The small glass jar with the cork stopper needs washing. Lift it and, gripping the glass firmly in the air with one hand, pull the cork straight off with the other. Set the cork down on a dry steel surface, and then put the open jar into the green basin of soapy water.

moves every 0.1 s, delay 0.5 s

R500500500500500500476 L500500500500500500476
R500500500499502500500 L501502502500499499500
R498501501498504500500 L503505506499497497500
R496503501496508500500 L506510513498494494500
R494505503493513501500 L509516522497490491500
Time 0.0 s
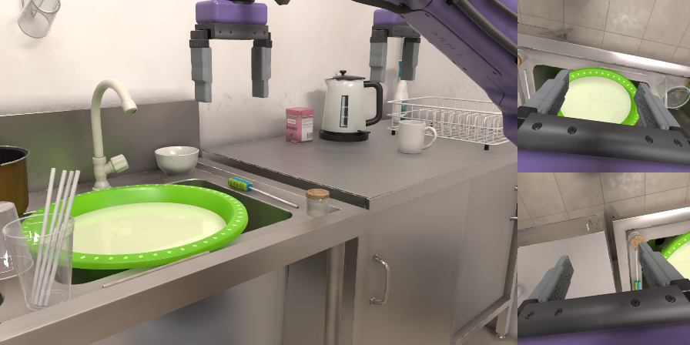C516 R568519485500600500424500435094e652466482 L491521422500600500424500435094e519479343

R492507504491518501500 L512522530497486488500
R490508505489521501500 L515526535496484486500
R489508504489523501500 L516528537496483485500
R488508504488523501500 L516528537496483484500e496508543
R488508504488523501500 L516528538496482484500e495512542
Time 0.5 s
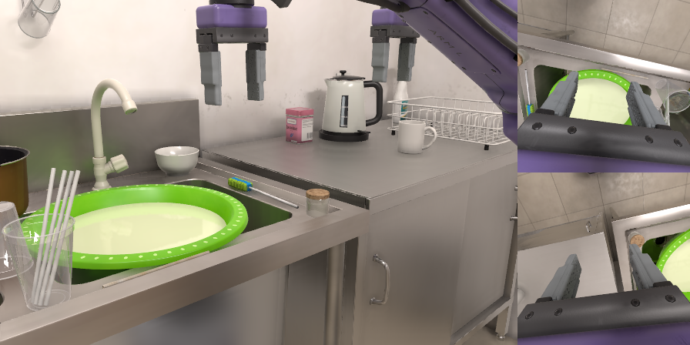C516 R567519485500600498421498439070e652467483 L493523424504600499426502433070e519479345

R488508504488523501500 L516527538496482484500e495516542
R488508504488523501500 L517527539496482484500
R488507505489523502500 L517527539496482484500
R488507505489523502500 L516527539496482484500
R488507504489523502500 L516527539496482484500
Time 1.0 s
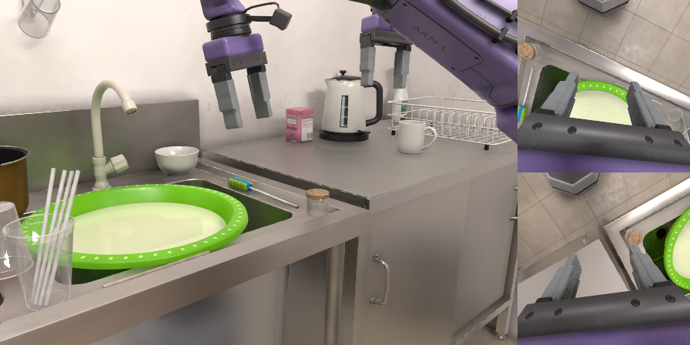C516 R563522487496599484407490465070e649471486 L498533437523597496444510418070e518478360

R488507505488523501500 L515527539496482484500
R488507505488523501500 L515527540496482484500
R487507505488523501500 L515527540496482484500
R487507506488523501500e504508507 L516527539496482484500
R487507506488523501500 L516528538496482484500
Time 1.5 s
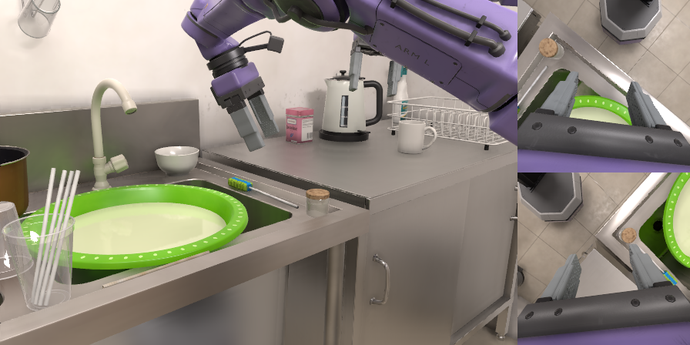C516 R559525489487595471401485498070e649476490 L505544453545589498468514406070e517485377

R488507506488523501500 L517528536496482484500
R487507505489523502500 L517530533496482484500
R487507506489523502500 L518532529496482484500
R487506506489523502500 L518531523497483485500
R488507506488523501500 L517529517497485487500
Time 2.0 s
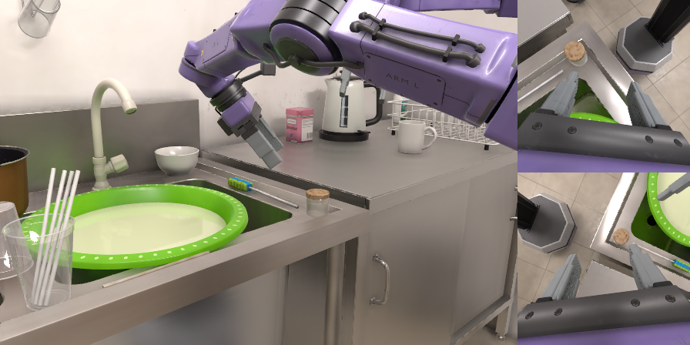C516 R553528491475589462406487531070e649480494 L511555468563578506495512401070e518497392

R488506506489522501500 L514524512498489490500
R490505506490519501500 L510518508498492493500
R492504505492515501500 L506511505499495496500
R494503504494511501500
R496502502497507501500
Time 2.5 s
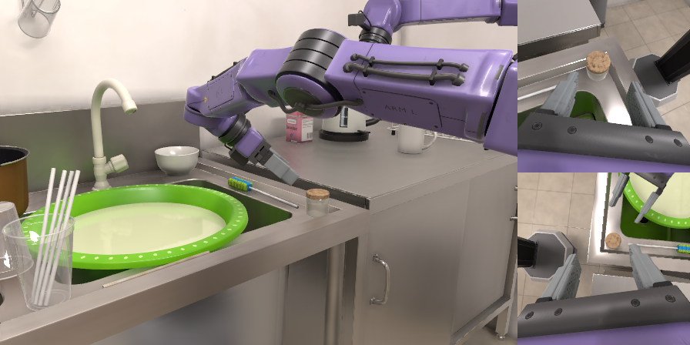C516 R548531493461582459420492560070e652484497 L518567480575563518520504402070e520511401

R498501501499504500500
hold
R500500500
hold
hold
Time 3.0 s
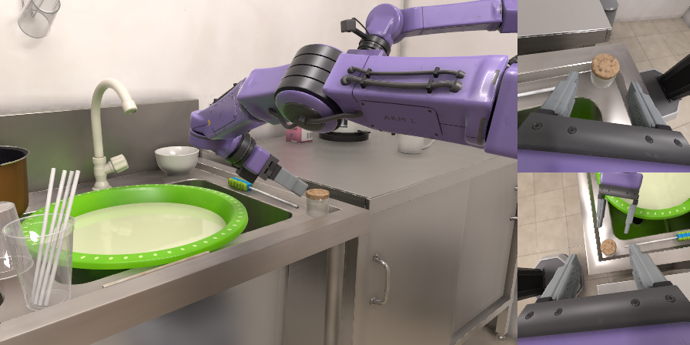C516 R545533495451577459435499576070e654486499 L521572483578558524529500404070e520516401

L503505501500501500486
L507510502500502500500
L513518504500504500500
L517524506500505500500
L518525506500505500500
L518522506500504500500
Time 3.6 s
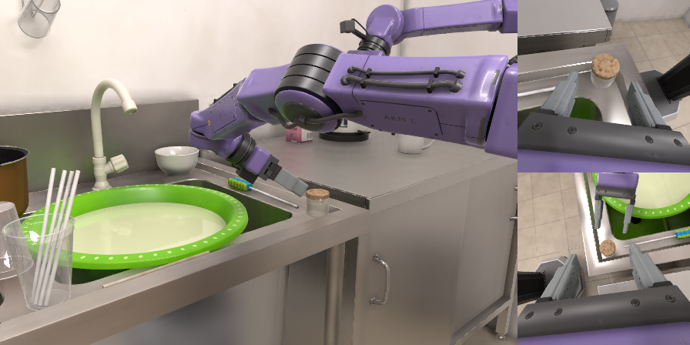C516 R544533495450577460438500579070e654486499 L521572483578558524530500404070e520516401

L517517505
L517514504
L514511503
L512509503
hold
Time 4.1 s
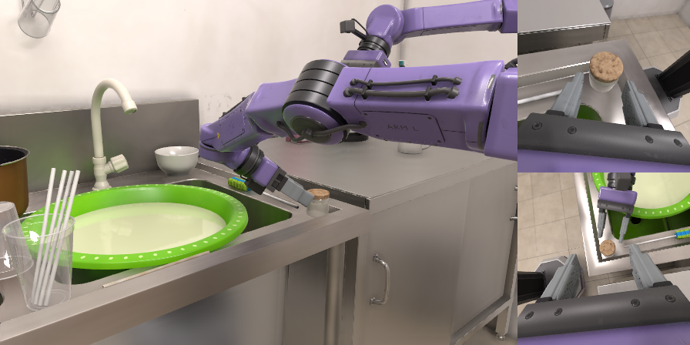C516 R544533495450577460438500579070e654486499 L526580484579558520524500403056e522521404

L504503501
hold
hold
hold
L500499500500500500476
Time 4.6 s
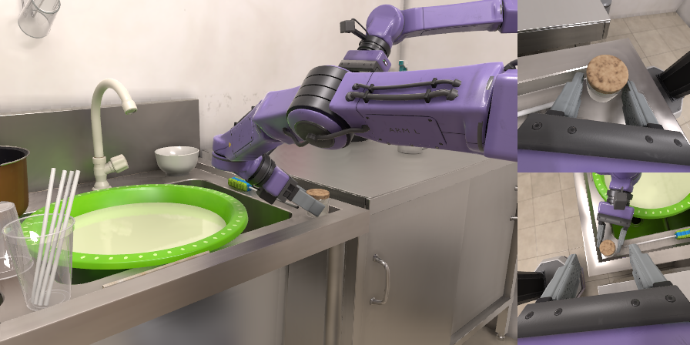C516 R544533495450577460438500579070e654486499 L532585486580558519523500403056e524523406

hold
hold
hold
hold
hold
R499501499 L500494500
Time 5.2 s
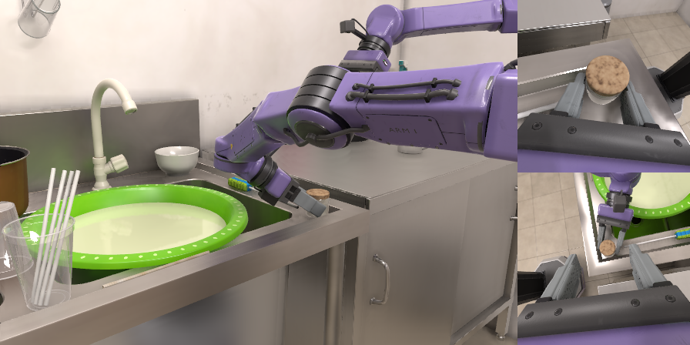C516 R544533495450577460438500579070e654486499 L533586486580558519523500403047e524523406

R498503498 L499486500500499500500
R496506496 L498473500500496500500
R494509494 L498463500500492500500e484466477
R492512492 L498458500500486500500e480458469
R490515491 L500458499500481500500e480453463
R489516491 L501462499500478500500
R490515491 L502465499500478499500
R492512492 L502470499500480499500
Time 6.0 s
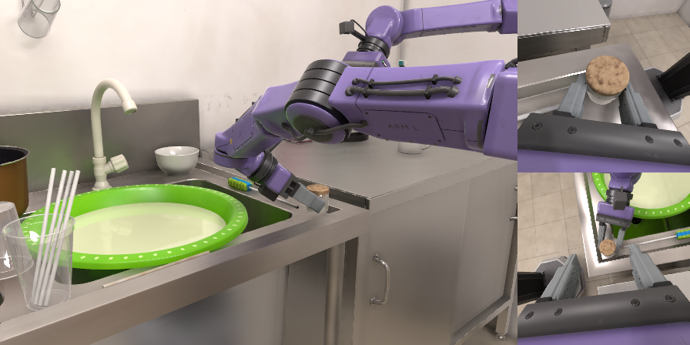C516 R544534495450577460438500579070e654487499 L533582486579558520524500403046e523520405

R493510494 L502475499500483499500
R495507496 L501482499500487500500
R496505497 L501488499500491500500
hold
L500496500
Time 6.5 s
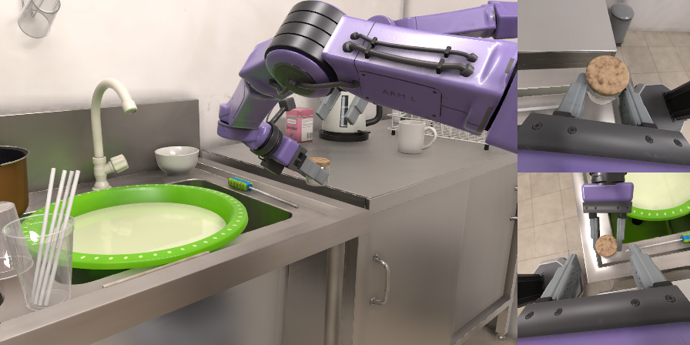C516 R540539492450577460438500578070e650489499 L532567486572558538546500411046e516502392

hold
hold
hold
R498504498500500500492
R495508496
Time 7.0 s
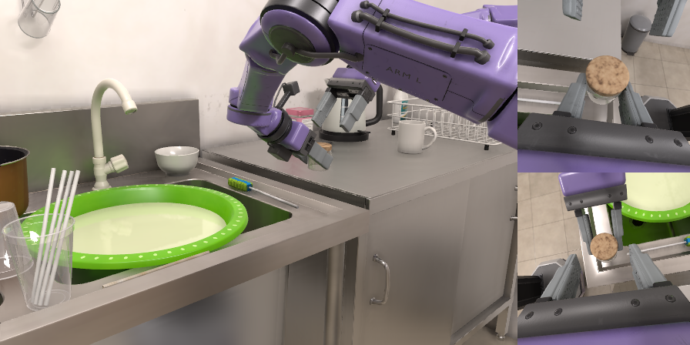C516 R538542490450577460438500579070e648490499 L533560486565557550561500421046e515494384

R491514492
R488518490
R487519490
R488518491
R490515493
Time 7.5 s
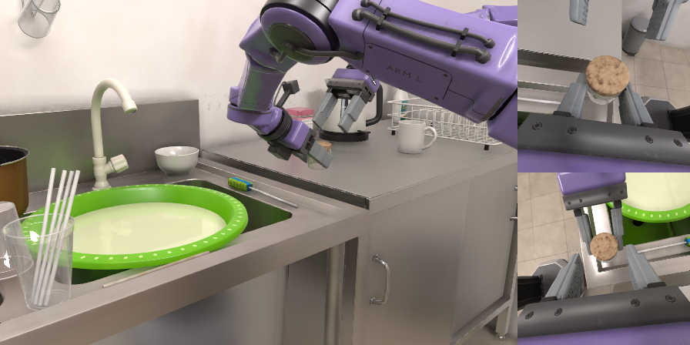C516 R538543490450577460438500579062e648490499 L533559486565557550562500421046e515493384

R493511494
R496507496
R498503498
R499501499
hold
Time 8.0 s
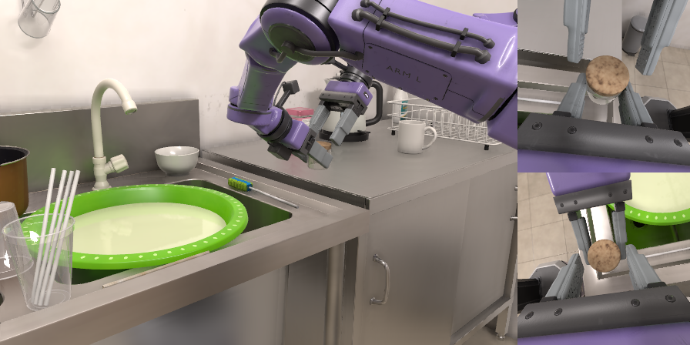C516 R533550486450577460438500579062e643493498 L533559486565557550562500421046e515493384

R500500500500500500470
Re500497498
hold
hold
hold
hold
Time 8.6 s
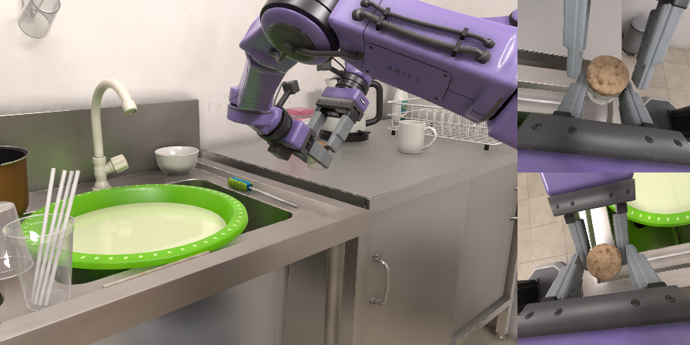C516 R532552485450577460438500579062e641494498 L533559486565557550562500421046e515493384

R500495500
R500490500
R500484500
R500479499
R500473499
R501475500
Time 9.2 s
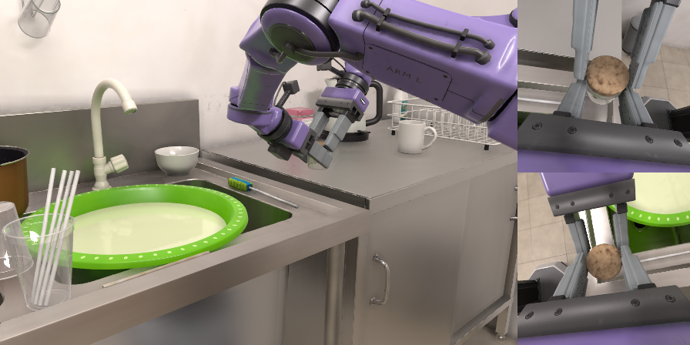C516 R532552485450577460438500579048e641494498 L533559486565557550562500421046e515494384

R500477500
R500481500
R500488499
hold
hold
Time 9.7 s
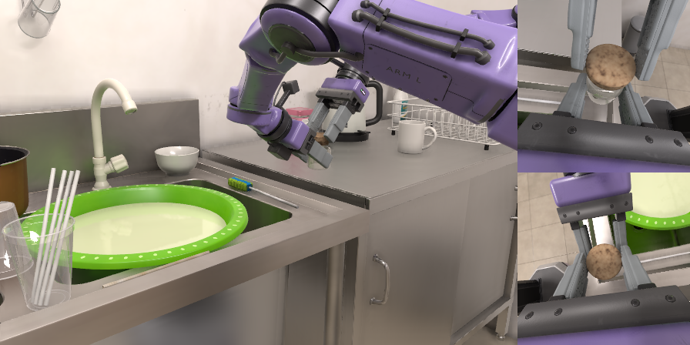C516 R532546485450577460438500579048e642492497 L533559486565557550562500421046e515494384

hold
hold
R505502504 L495500499499498500500
R511504510 L489499497498495501500
R522509521 L477499495496490501500
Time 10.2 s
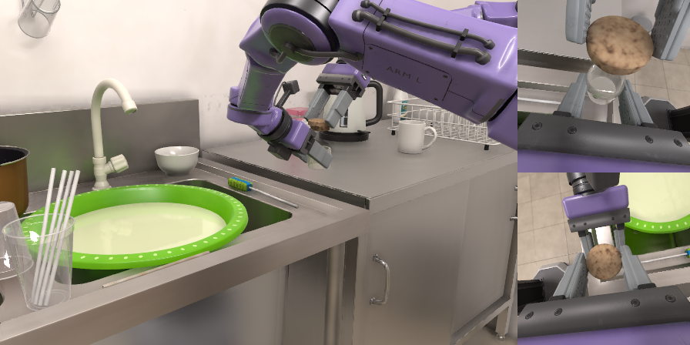C516 R532540485450577460438500579048e642489496 L533559486565557550562500421046e515494384

R532513530e528503513 L467498492493485502500
R541516537 L458498490491481502500
R546519541 L452498489490479503500
R547524542 L450499488490478503500
R545530541 L449499487490478503500
R542539537 L449501487490478503500
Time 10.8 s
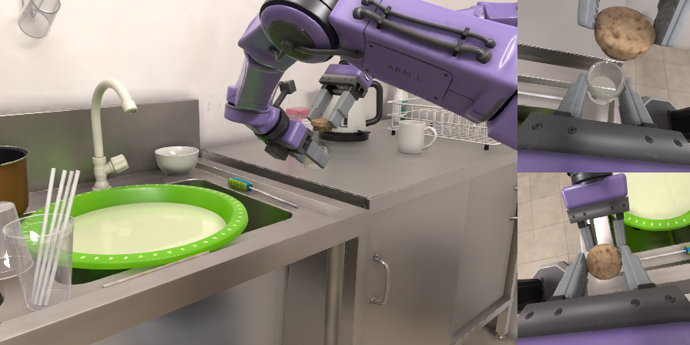C516 R534540488450577461438500579048e645489497 L530559485562559552565499424046e515493383

R537545533 L449502487490478504500
R531551527 L449505487490478504500
R525553522e512521507 L450506487490477504500
R519548517 L450509486490477503500
R513540513 L450511486490477503500
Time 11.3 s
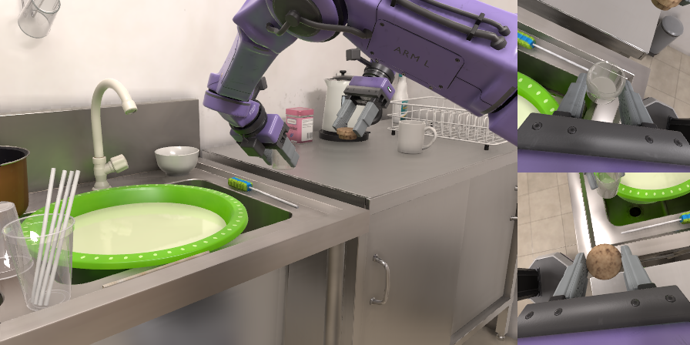C516 R551548503449577461438500579048e659493503 L512559481545567559583493445046e516487378

R509531508 L451513486490478503500
R505525504 L451514486490478503500
R503519502 L452516486490478503500
R501516501 L452517485490478503500
L453518485490478504500
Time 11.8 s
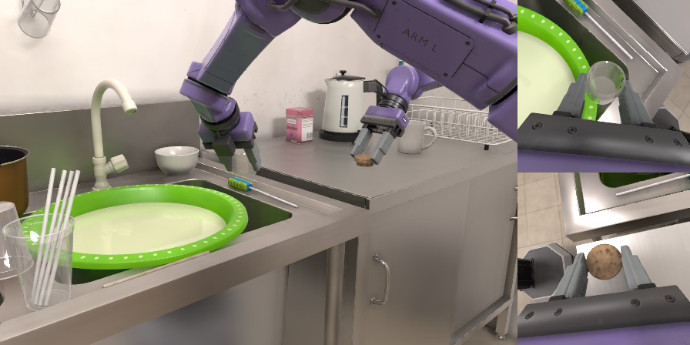C516 R563567514450577460438500579048e666502507 L492561476524577559596491473046e519482379

R500505500500500500527 L454518485490478504500
L459516487491480503500
L465514489492483503500
L474510491494487502500
L482507494496491502500
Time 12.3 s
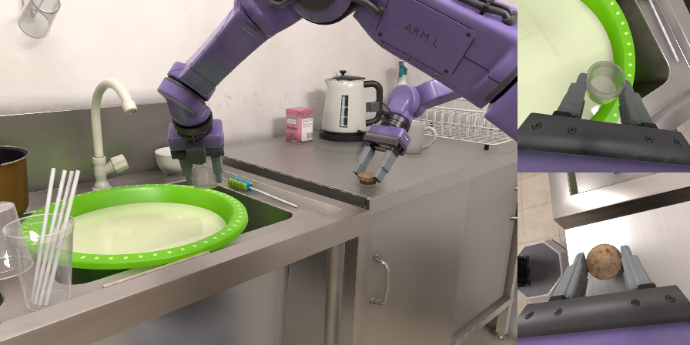C516 R565578516450577460438500579048e666507508 L473567471504585552600493504046e521484386

L489504496
hold
hold
L500500500
hold
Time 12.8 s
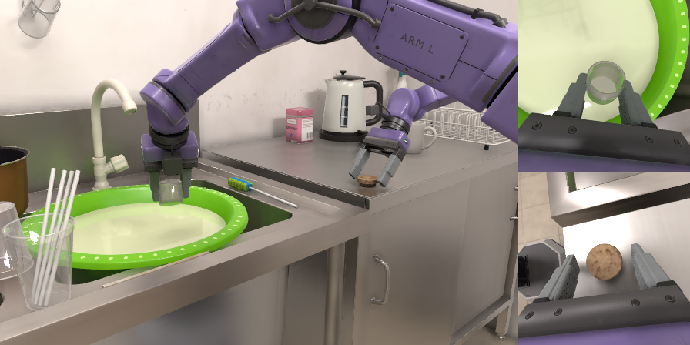C516 R565579516450577460438500579075e666507508 L457573466488591541595499530046e522490394

hold
R501496501 L500508500
R503491502 L500517499
R506482505 L500534499
R510474508 L500546500
R514465511 L501553500
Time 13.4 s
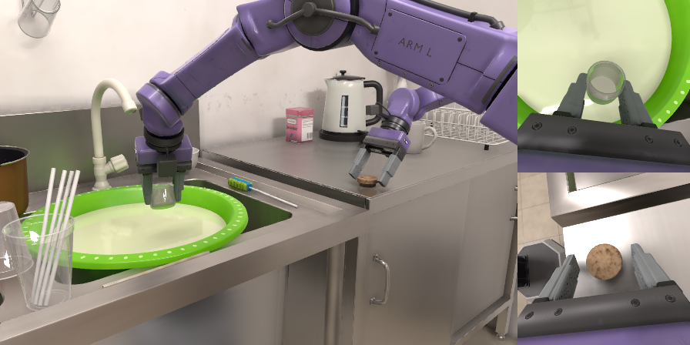C516 R565579516450577460438500579075e666507508 L454574465486591538594500534046e522492395

R517460513 L500553500500500500500
R519459515 L500552500
R519461514 L500550500
R517467513 L501549500
R514473511 L500547500
